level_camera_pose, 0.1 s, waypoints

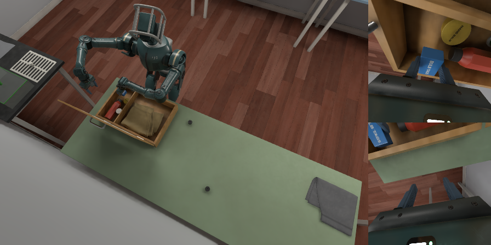R -731 1259 847, 1 100 -1, -44 0 -90, 66. L -541 1355 882, -37 91 18, -43 0 -90, 44. Base. Camera 2235, -1 91 40, 100 1 0
R317815462501600499456500410066 L365839471463591518457500410044 B500500500

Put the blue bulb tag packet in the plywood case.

R317815462500600500456500410066 L365841470463591518457500410042 B500501500
